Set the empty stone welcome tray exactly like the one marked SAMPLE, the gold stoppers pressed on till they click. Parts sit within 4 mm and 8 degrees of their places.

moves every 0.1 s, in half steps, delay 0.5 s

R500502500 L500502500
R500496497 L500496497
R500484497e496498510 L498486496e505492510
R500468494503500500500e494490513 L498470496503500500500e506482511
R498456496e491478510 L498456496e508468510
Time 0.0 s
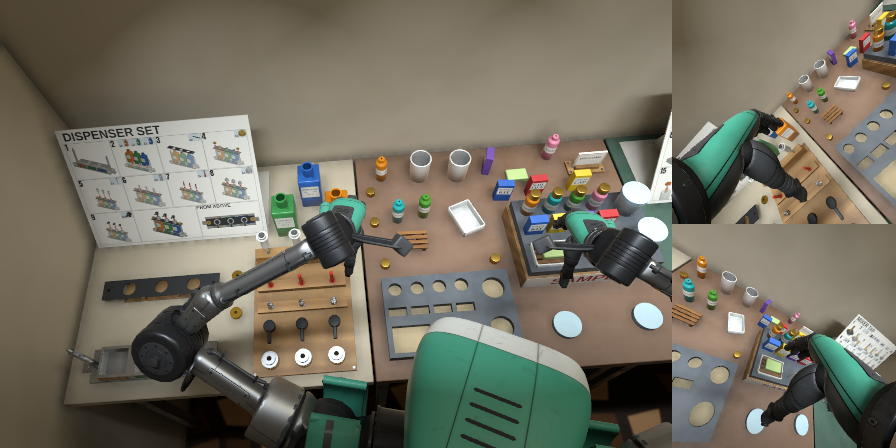C560 R596706349500600501517499599096t515488623i521606624m504606625r487607622l472604602e659694284 L501698354500600500484500401096t515512623i521394624m504394625r487393622l472396602e427695306

R500450494e489470509 L500448494e510462509
R500454497e488470508 L501452496e510462509
R500458500e489468503 L500456500e510460507
R499458501e490462499 L500460500e507458501
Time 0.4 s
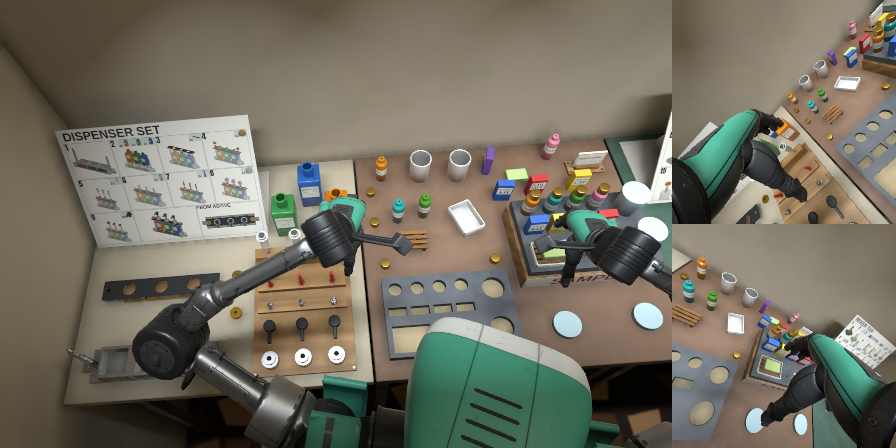C560 R596704349500600501517499599096t515488623i521606624m504606625r487607622l472604602e659694285 L501696353500600500484500401096t515512623i521394624m504394625r487393622l472396602e427694307

R500458500e490460496 L499460499e505456497
R500460497e490460496 L499460499e505456497
R500460500e491460495 L500458500e507456498
R501458501e490460496 L501458501e508456500
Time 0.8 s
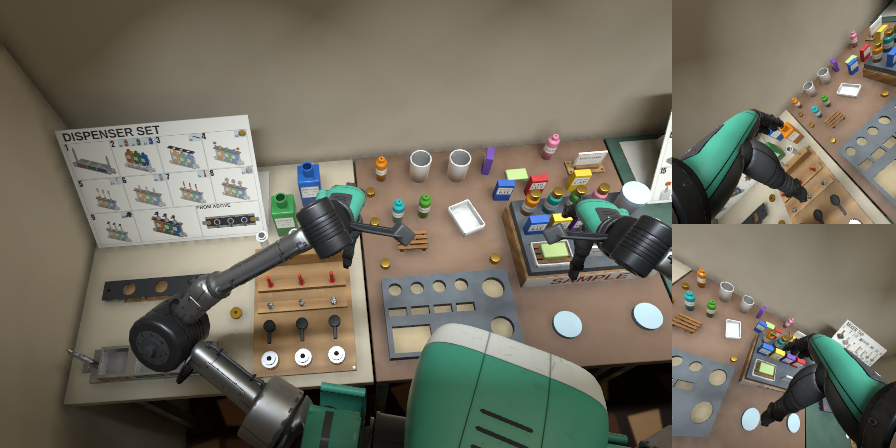C560 R596693348500600502517498599096t515488623i521606624m504606625r487607622l472604602e657689287 L501685352500600501484501401096t515512623i521394624m504394625r487393622l472396602e428688308

R500460503e490462499 L500460503e506460500
R500458500e490464499 L499458501e508458500
R500464500e490466499 L499464501e507462501
R500464500e490466499 L500462500e509462502
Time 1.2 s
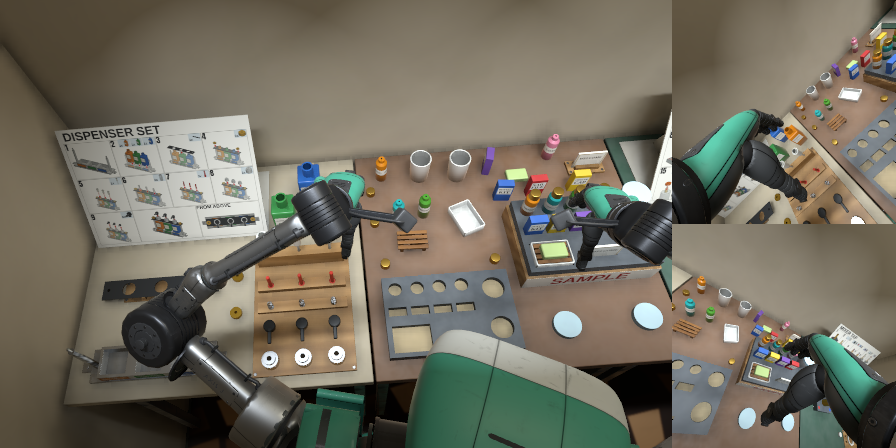C560 R596684348500600502517498599096t515488623i521606624m504606625r487607622l472604602e655682286 L501676352500600501484501401096t515512623i521394624m504394625r487393622l472396602e429680308

R500460503e489464501 L501460501e510460504
R500462503e486468504 L501460501e513464506
R501470501e487474502 L500470503e512468505
R500480503499500501500e489482503 L500480503499500501500e509478505
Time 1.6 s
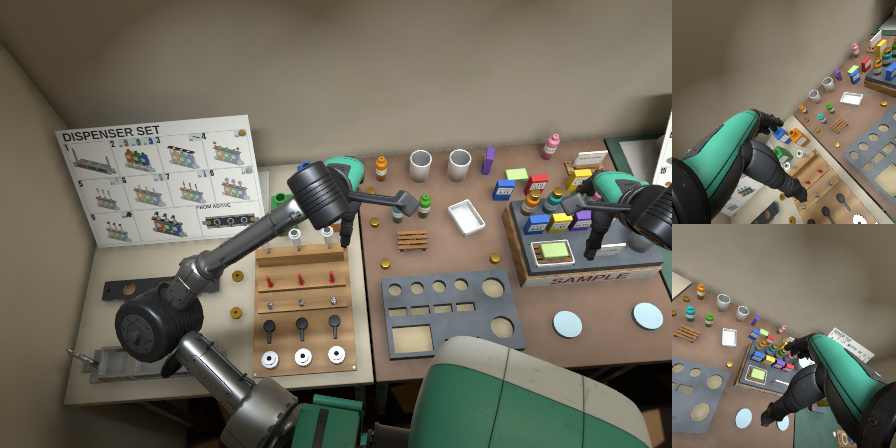C560 R596675348500600501517498599096t515488623i521606624m504606625r487607622l472604602e654674285 L501667353500600501484501401096t515512623i521394624m504394625r487393622l472396602e430672307

R500494503e490498508 L500494503e510494507
Le509506511
hold
hold
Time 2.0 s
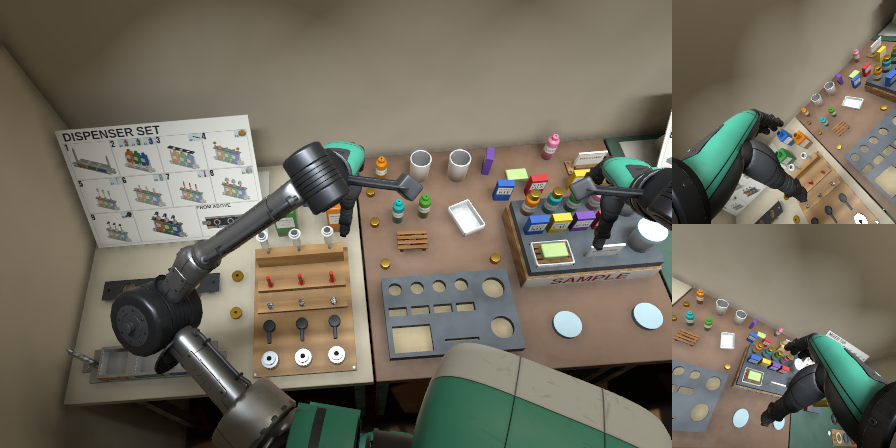C560 R596667349500600501517499599096t515488623i521606624m504606625r487607622l472604602e652668285 L501659353500600501484501401096t515512623i521394624m504394625r487393622l472396602e432665308

hold
hold
B500499502
B499495510
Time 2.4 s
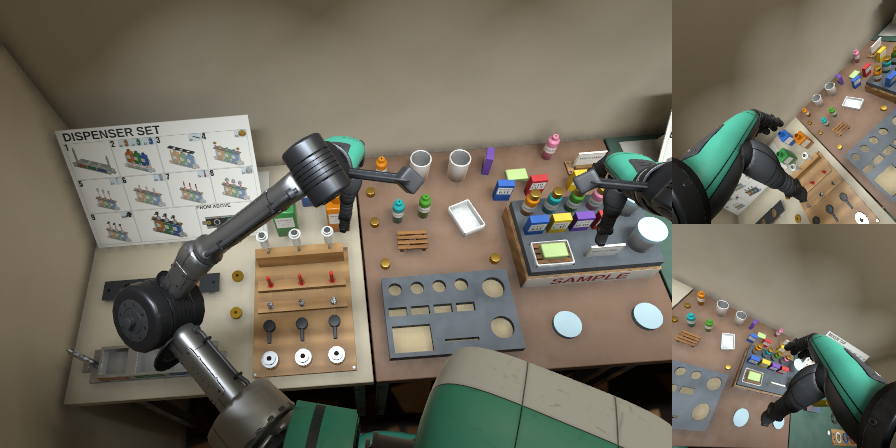C560 R596666349500600501517500599096t515488623i521606624m504606625r487607622l472604602e650668286 L501658354500600500484500401096t515512623i521394624m504394625r487393622l472396602e433664308

B498488522
B497480535
R507502495500500500500 B497473546
B497468557
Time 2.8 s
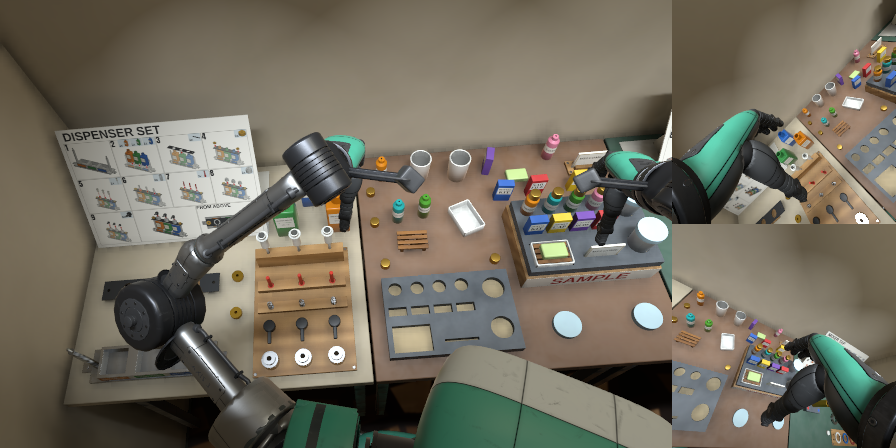C560 R596666349500600501517499599096t515488623i521606624m504606625r487607622l472604602e650668286 L501658354500600500484500401096t515512623i521394624m504394625r487393622l472396602e433664309

R504502498 B497463567
B497459575
B496456580
B496454583
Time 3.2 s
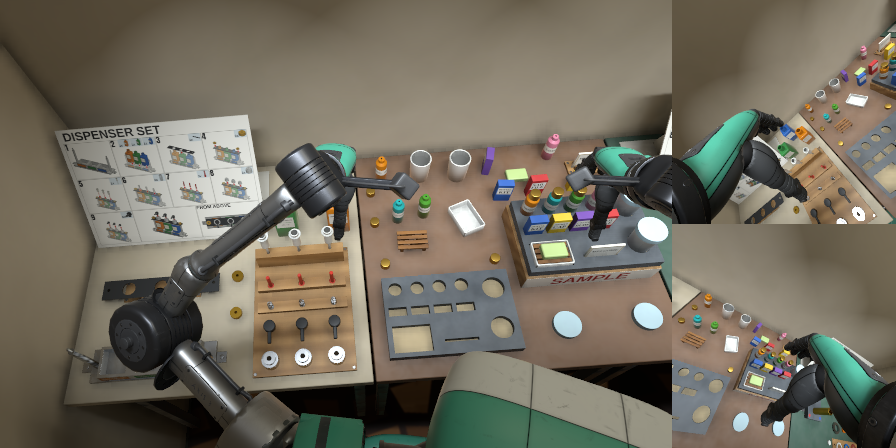C560 R593666352500600501510499600096t515488623i521606624m504606625r487607622l472604602e652668291 L498658349500600500491500400096t515512623i521394624m504394625r487393622l472396602e434664302

B496453584
B496453583
B496456579
B497459574
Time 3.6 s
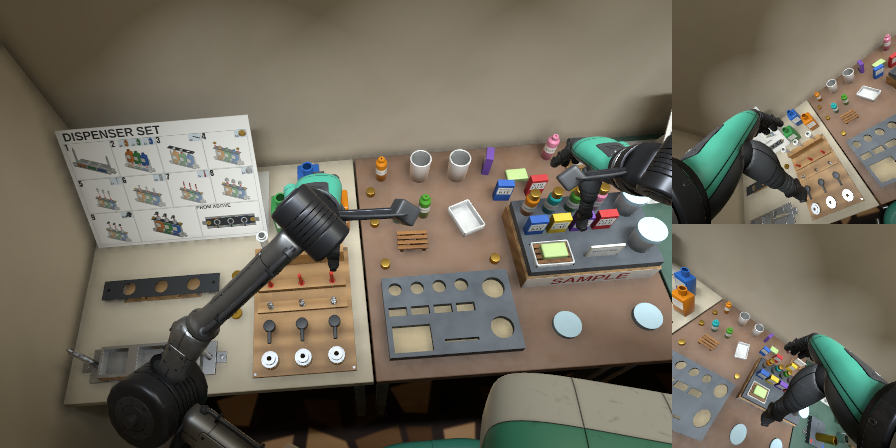C560 R585666356500600501491499600096t515488623i521606624m504606625r487607622l472604602e655668307 L493658336500600500510500401096t515512623i521394624m504394625r487393622l472396602e438664279

B497463567
L496504502 B497467559
B497473548
B498480536
